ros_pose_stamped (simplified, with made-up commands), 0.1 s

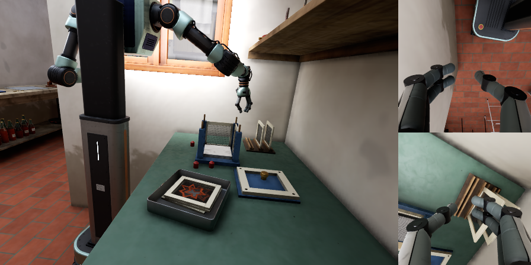R 431 -600 220, 6 -12 -99, 63 -77 13, 23, tips 0 -21 146, 12 19 146, -12 19 147. L 264 258 204, 2 2 -100, -99 -11 -2, 32, tips 0 25 145, 12 -24 147, -12 -24 147. Base. Camera -909 -643 437, 93 22 -28, 25 -96 7
right_pose: {position: {x: 0.4307, y: -0.5996, z: 0.2201}, orientation: {x: 0.940, y: 0.335, z: 0.007, w: 0.065}}
right_gripper: {position: 0.0228}
right_thumb: {thumb_x: 0.0000, thumb_y: -0.0206, thumb_z: 0.1457}
right_index: {index_x: 0.0115, index_y: 0.0192, index_z: 0.1465}
right_middle: {middle_x: -0.0115, middle_y: 0.0194, middle_z: 0.1468}
left_pose: {position: {x: 0.2640, y: 0.2576, z: 0.2038}, orientation: {x: -0.744, y: 0.669, z: -0.001, w: 0.015}}
left_gripper: {position: 0.0319}
left_thumb: {thumb_x: 0.0000, thumb_y: 0.0252, thumb_z: 0.1453}
left_index: {index_x: 0.0115, index_y: -0.0235, index_z: 0.1465}
left_middle: {middle_x: -0.0115, middle_y: -0.0241, middle_z: 0.1467}
base: {forward: 0.0000, left: 0.0000, turn_left: 0.000}

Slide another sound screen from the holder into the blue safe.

right_pose: {position: {x: 0.4221, y: -0.6397, z: 0.2112}, orientation: {x: 0.963, y: 0.262, z: 0.004, w: 0.071}}
right_gripper: {position: 0.0227}
right_thumb: {thumb_x: 0.0000, thumb_y: -0.0199, thumb_z: 0.1457}
right_index: {index_x: 0.0115, index_y: 0.0188, index_z: 0.1464}
right_middle: {middle_x: -0.0115, middle_y: 0.0196, middle_z: 0.1469}
left_pose: {position: {x: 0.2640, y: 0.2574, z: 0.2038}, orientation: {x: -0.744, y: 0.669, z: 0.000, w: 0.015}}
left_gripper: {position: 0.0323}
left_thumb: {thumb_x: 0.0000, thumb_y: 0.0251, thumb_z: 0.1452}
left_index: {index_x: 0.0115, index_y: -0.0231, index_z: 0.1468}
left_middle: {middle_x: -0.0115, middle_y: -0.0238, middle_z: 0.1467}
base: {forward: 0.0001, left: 0.0000, turn_left: 0.000}
